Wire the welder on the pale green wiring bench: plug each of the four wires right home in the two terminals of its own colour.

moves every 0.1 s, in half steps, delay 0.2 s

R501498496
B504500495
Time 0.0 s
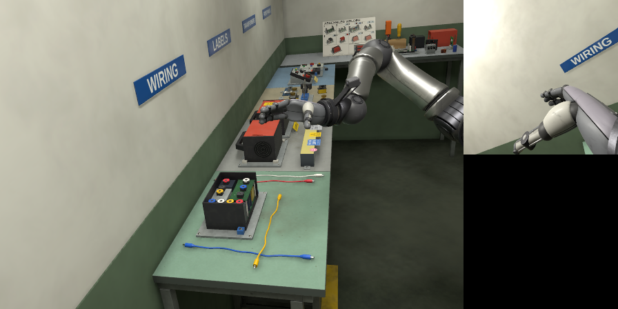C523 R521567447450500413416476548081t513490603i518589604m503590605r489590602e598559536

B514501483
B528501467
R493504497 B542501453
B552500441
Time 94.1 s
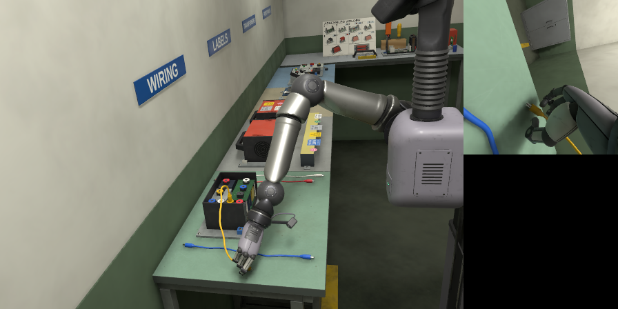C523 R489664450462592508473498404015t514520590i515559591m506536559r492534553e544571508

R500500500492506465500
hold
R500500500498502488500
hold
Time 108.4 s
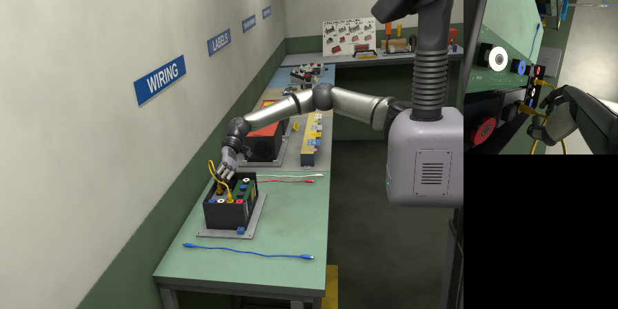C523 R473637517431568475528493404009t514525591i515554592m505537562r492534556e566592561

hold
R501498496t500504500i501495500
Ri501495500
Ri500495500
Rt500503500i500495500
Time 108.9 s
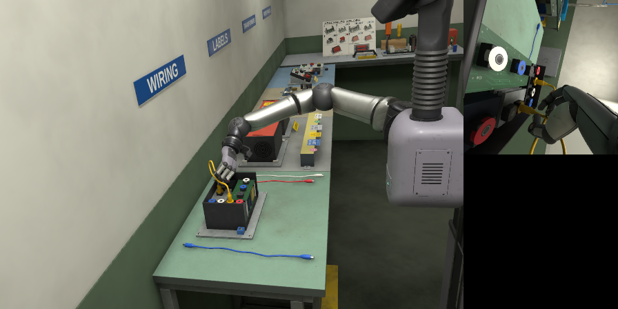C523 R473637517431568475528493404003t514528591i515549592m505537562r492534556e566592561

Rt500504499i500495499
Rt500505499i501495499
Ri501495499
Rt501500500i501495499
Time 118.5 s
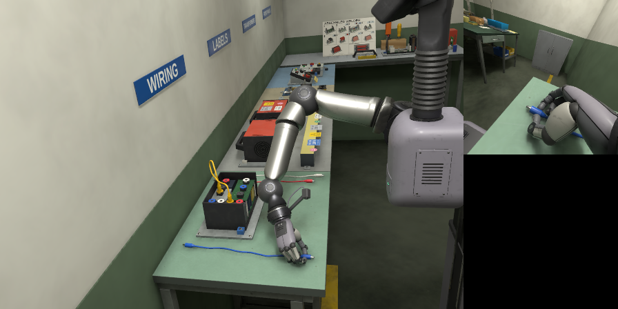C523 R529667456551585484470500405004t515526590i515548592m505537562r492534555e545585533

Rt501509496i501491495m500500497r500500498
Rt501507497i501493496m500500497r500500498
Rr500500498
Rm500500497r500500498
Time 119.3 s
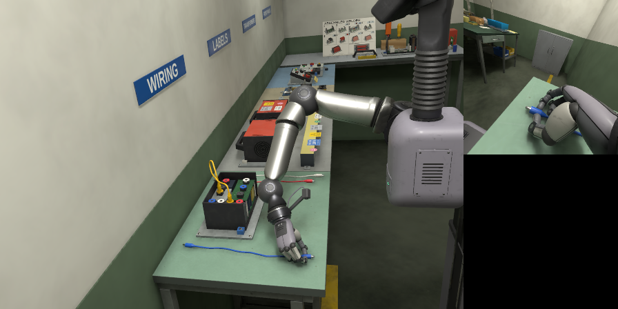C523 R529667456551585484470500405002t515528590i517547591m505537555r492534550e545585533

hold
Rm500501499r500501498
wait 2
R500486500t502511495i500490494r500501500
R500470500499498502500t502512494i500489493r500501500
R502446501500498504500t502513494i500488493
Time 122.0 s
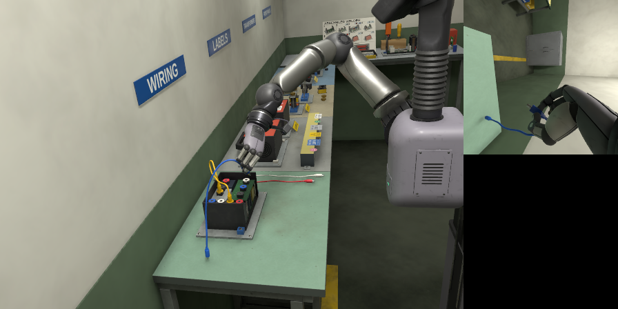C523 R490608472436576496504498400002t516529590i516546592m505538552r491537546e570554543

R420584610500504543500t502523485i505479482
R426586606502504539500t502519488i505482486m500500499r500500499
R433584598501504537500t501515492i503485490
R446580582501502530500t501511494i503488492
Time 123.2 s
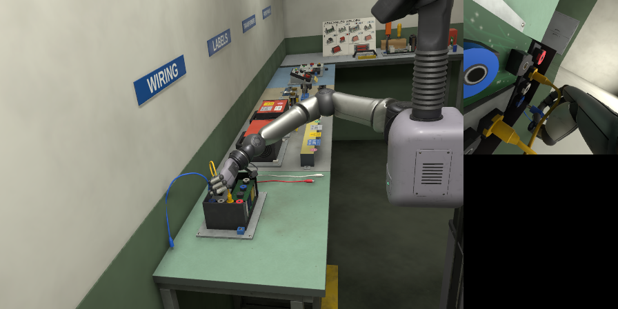C523 R467636504410544498502500400002t516528590i516546592m505538552r491537547e568598563

hold
hold
R500498496
R500496494
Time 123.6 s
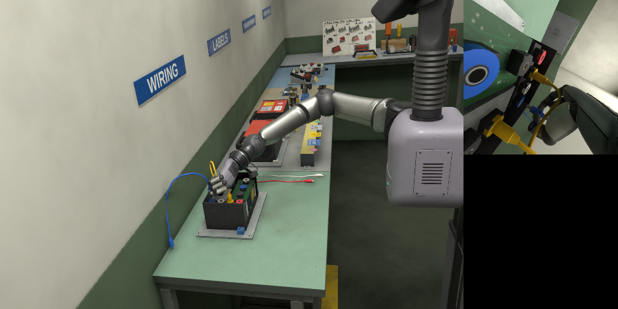C523 R467636504410544498502500400002t515528590i516546592m505538552r491537547e568598563

hold
R501498496
hold
hold
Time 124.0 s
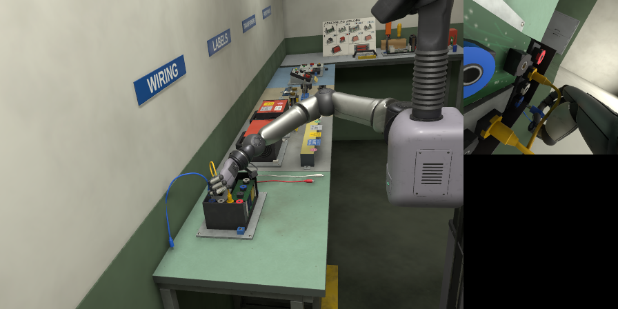C523 R467636503410544498502500400002t515528590i516546592m505538552r491537547e568597562

R502502501
R502504501
R502508501
R500510500
R501510498
R501510498
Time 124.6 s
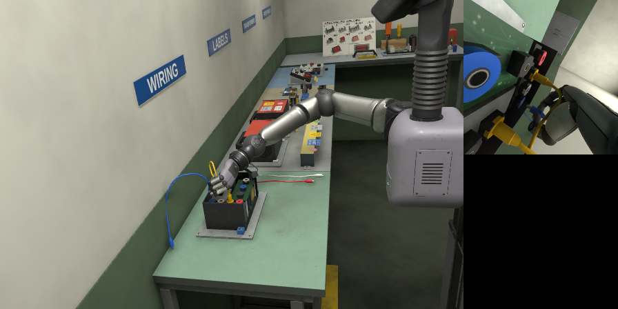C523 R467637504410544498502500400002t515528590i516546592m505538552r491537547e568598563

R503508499
R504508500
R503508499t501516492i503485491
R501508496t502518490i504483489
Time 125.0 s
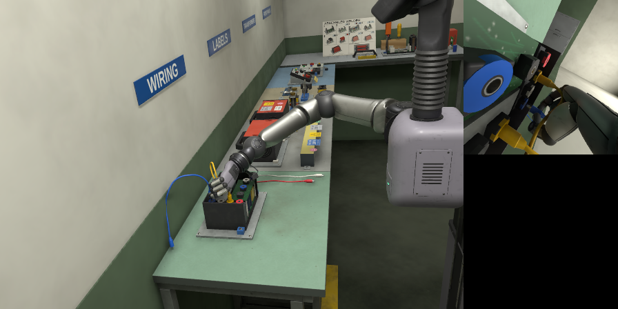C523 R467638504410544498502500400002t515528590i516546592m505538552r491537547e568599563

R499506497499500491500t502520488i504481486
R499506497498500482500t503523485i505479483
R499504497498500471500t504525483i506477481
R499502497497500464500t504526482i506476479
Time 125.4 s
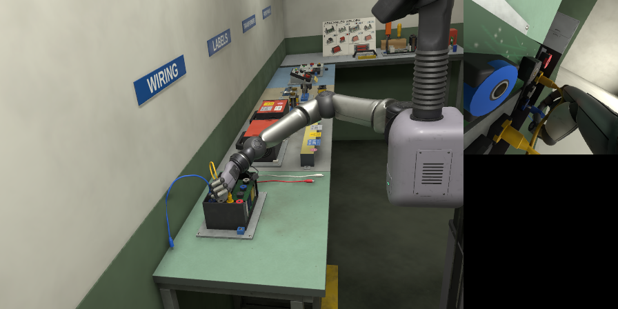C523 R467639504411546498502499400002t515529590i516546592m505538552r491537547e567599562

R501500498496498460500
R501500498496498462500t504525482i506477480
R503502499498498473500i506476479
R503506499498500484500t505526481i507475478
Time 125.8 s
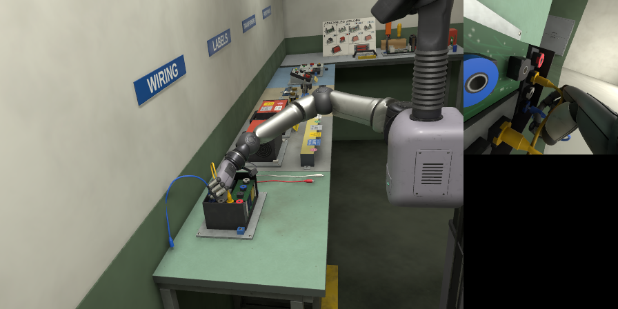C523 R467640504422562497502497400001t514529591i515547593m505538552r491537547e564594559

Rt505526480
R504506500
hold
hold
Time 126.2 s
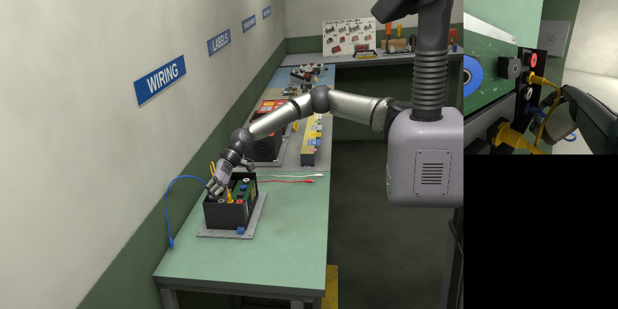C523 R467640504428569495502495400001t513529591i515547593m505538552r491537547e562593558

hold
hold
R506506500497500518500
R511508500494500536500t506526479i507474476
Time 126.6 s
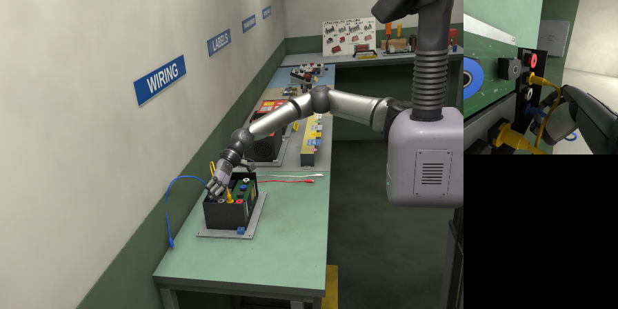C523 R467641504428569495502495400001t513530591i515547593m505538552r491537547e562593558

R512510503494500536500
R509512504
R505516504
R502520505
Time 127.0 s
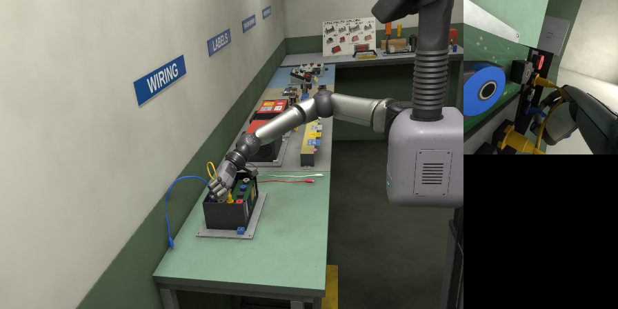C523 R468640504418556493503492400001t513530591i515547593m505538552r491537547e567599562

R502522507500500500500
R502526507
R502528507500500500500
R501528509499500502500
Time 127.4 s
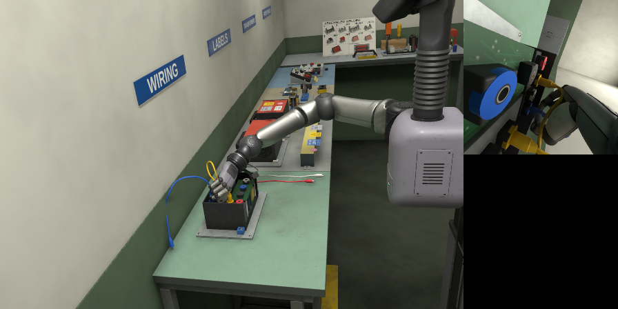C523 R468641504417556493503491400000t513530591i515548593m505538552r491537547e567601562

hold
hold
hold
hold
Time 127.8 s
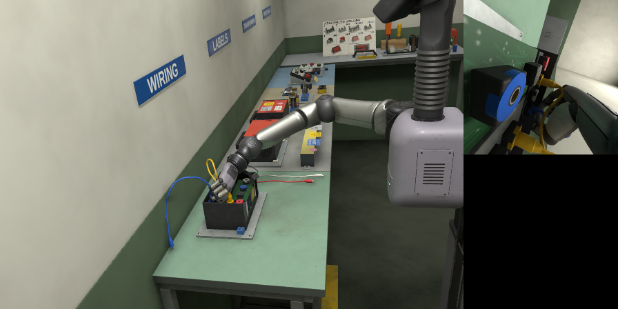C523 R468642504417555492503490401000t512531590i515549593m505538552r491537547e567603562

R500526506
R499528508
hold
hold
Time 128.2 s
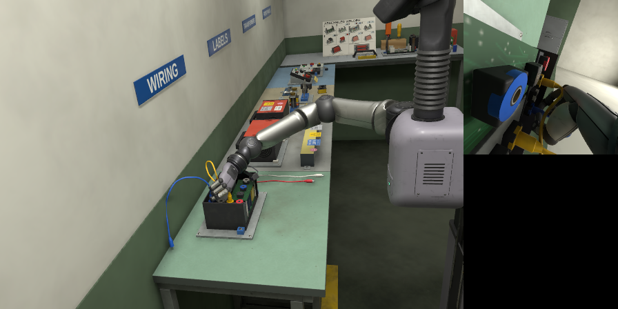C523 R468642505417555492503490401000t512532590i515549593m505538552r491537547e567603562

R500518504
R502508501t507524481
R503502499
R501496496
R501494496
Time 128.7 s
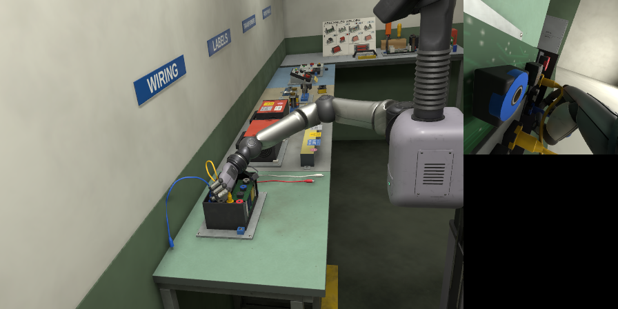C523 R468642505417556492503490401000t512532590i515550593m505538552r491537547e567602562

R501492498
hold
R503494499
Rt504522483i506474480
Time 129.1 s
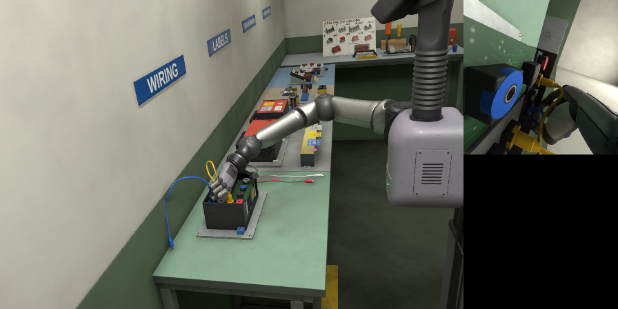C523 R468642505418556492503491400000t514531591i515549593m505538552r491537547e567601562

Rt504521484i506475481
Rt504523482i506474479
Rt505526479i507472475
Rt504524482i506475478m500499501r500499501
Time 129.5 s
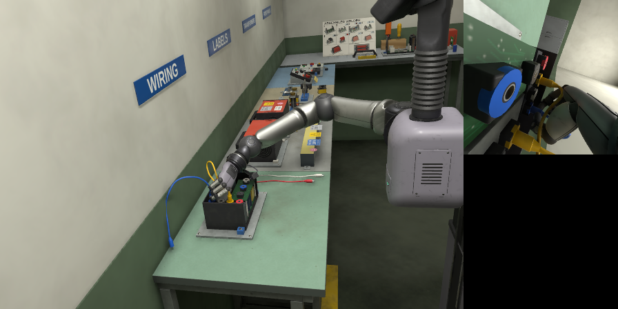C523 R468641504417556492503491400000t514531591i515548593m505538552r491537547e567601562

Rt502513491i503486489m500499504r500498503
Rt500497498i500503497m500498507r500498505
Rt500491500i499509498m500500506r500497506
Rt499490501i498510499m500500505r500499506
Rt499490501i498508500m500500504
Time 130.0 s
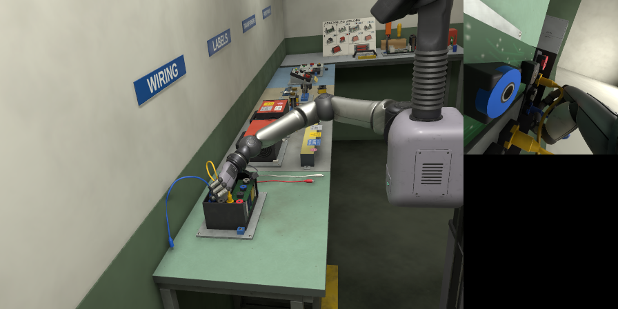C523 R468641504417556492503491400000t515530591i515549593m505537556r491535549e567601562

R505496498500500500500t499493500i499503500
R515486500t500495499i500499500
R530468501t500497499i500499500
R546448503i500499500
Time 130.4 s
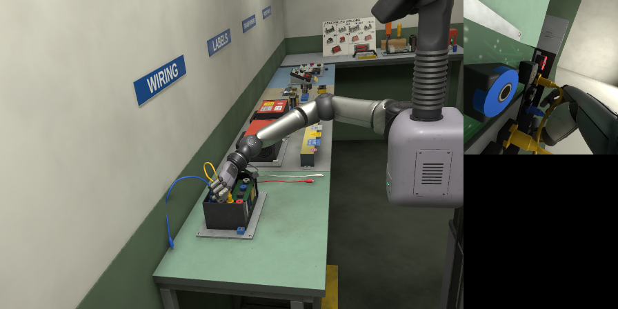C523 R468641504417555492503491400016t514520591i514559592m505537562r491534555e568601563

R551432490492504503500t500499500
R544424466479512509500t500501500
R518434438467522517500t500503500
R487452418461530523500t500503500
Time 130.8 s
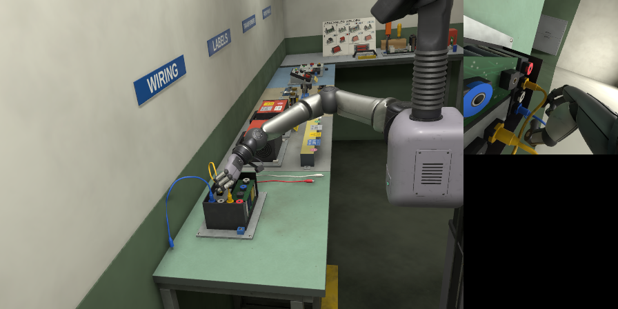C523 R475633505416554492502489401017t514518590i514557592m505537562r491534555e574594566

R461480407467540524500
R442508408484550519500e397434406
R431532419505558510500e384424370
R425550434525560501500t500501500
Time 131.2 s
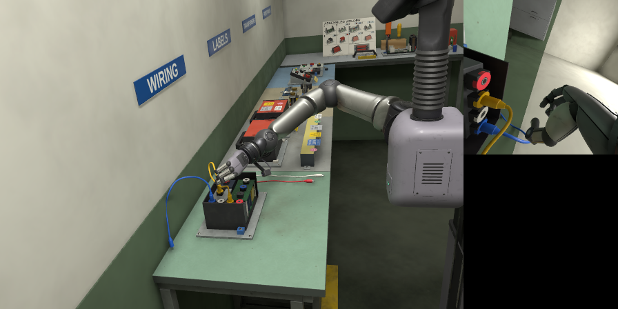C523 R472625492410543498488469406014t514521590i514557592m505537562r491534555e565587559

R422564446538556491500
R418576451547546480500
R420582453546532471500e431492320
R422586458544514464500
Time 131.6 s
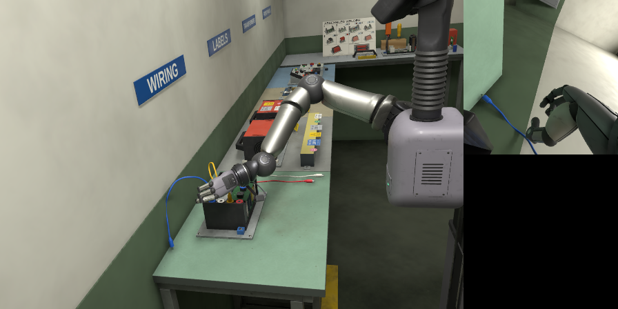C523 R460634482414541530459480411013t514522590i514557592m505537562r491534555e548577533

R431584468535500465500
R438576482524492471500
R453560494514492480500
R466542504
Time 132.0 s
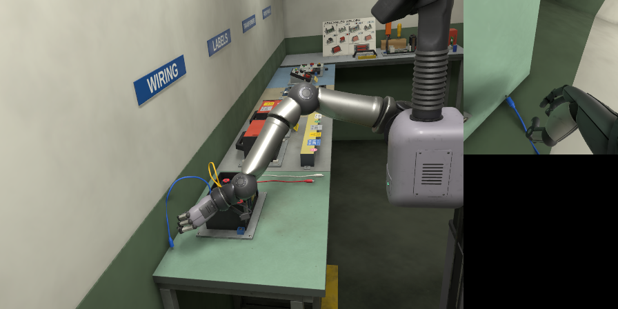C523 R448648477426547548450510414013t514522590i514557592m505537562r491534555e541581509

R481526505
R490514503
hold
hold
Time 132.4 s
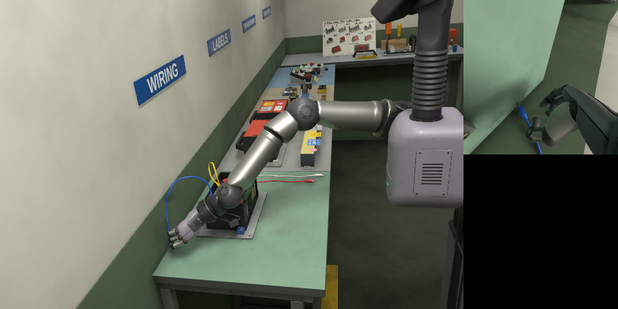C523 R442656478428549549453517413013t514522590i514557592m505537562r491534555e539587504

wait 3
R502498501
R501498503
hold
R501498503
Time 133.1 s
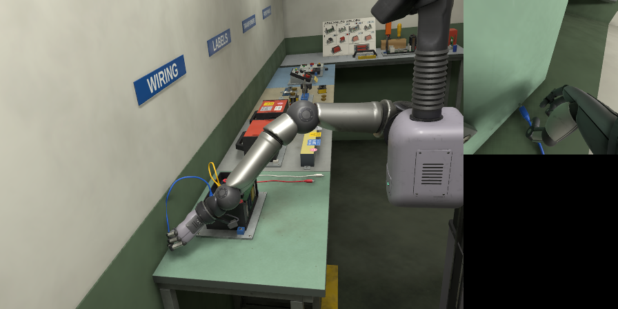C523 R442656478428549548453517413013t514522590i514557592m505537562r491534555e539587504

hold
hold
hold
hold
R500502500
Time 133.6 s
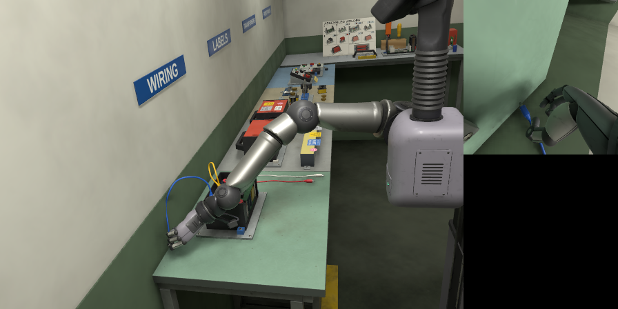C523 R442656478428549548453517413013t514522590i514557592m505537562r491534555e539587504

R497504503
R496508505
R494508504502500501500
R494508504
R494508504
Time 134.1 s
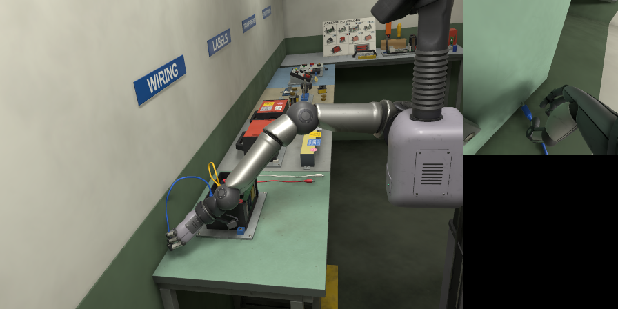C523 R441657479428549548453517413013t514522590i514557592m505537562r491534555e539588504

R494508504
R494508504
R494508504
R494508504
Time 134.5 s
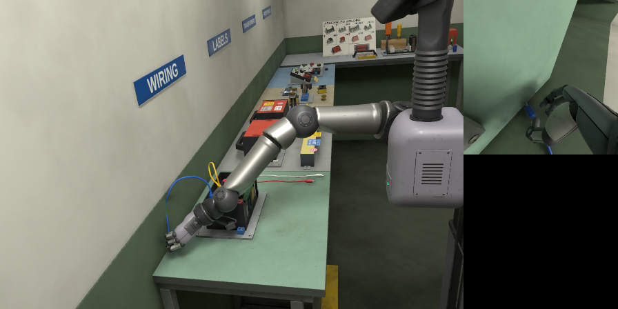C523 R440659480428549549453517413013t514522590i514557592m505537562r491534555e539591504

R494508504
R494508504
R496510505
R496510505
